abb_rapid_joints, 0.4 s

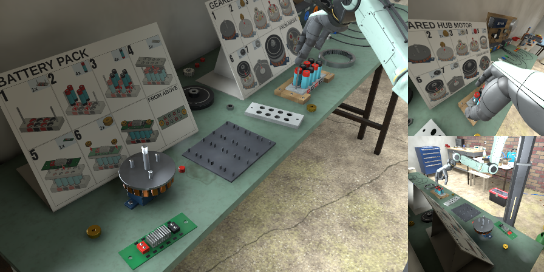R joints -27 4 111 -1 -74 38, 550 283 144, -1 40 -92, 100 -5 -3, 42, tips 19 14 148, 19 99 150, 8 52 90, -13 49 80. Torso joints 745. Base. Camera -537 393 642, 79 12 -60, 14 -99 -1
MoveAbsJ [-27.2,4.2,111.5,-0.8,-74.2,38.4], vmax, fine, tool0;
g_MoveTo 42.2;
Set_thumb [19.2,14.2,148.4];
Set_index [19.4,98.8,149.9];
Set_middle [8.2,52.3,89.7];
Set_ring [-13.3,48.8,79.6];
Set_torso [744.5];
Set_base [0.0,0.0,0.0];

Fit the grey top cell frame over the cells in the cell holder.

MoveAbsJ [-46.3,3.9,112.3,-24.1,-87.7,56.4], vmax, fine, tool0;
g_MoveTo 43.0;
Set_thumb [19.3,13.5,148.4];
Set_index [19.3,99.3,149.9];
Set_middle [8.1,51.6,89.3];
Set_ring [-13.3,48.9,79.0];
